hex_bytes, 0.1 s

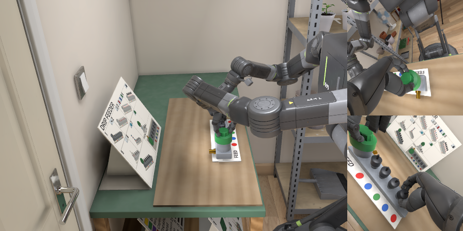R 153 759 1355, 0 100 0, -95 0 -30, 31, tips 15 23 124, 24 67 126, 6 69 125, -10 43 56, -22 42 51. L 143 719 1151, 0 100 -1, -92 0 -39, 35, tips 23 -22 124, 25 -71 125, 6 -73 125, -10 -42 56, -22 -42 51. Base. Camera 843, -3 49 87, 100 7 0

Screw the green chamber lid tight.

80080278E80280681D7008007CB7FE80C8327FC8008457FC80080D80380C7F38028048007878147F281C5B07D78528018017D38018007DE80180080D80F7FF80D80F800800800
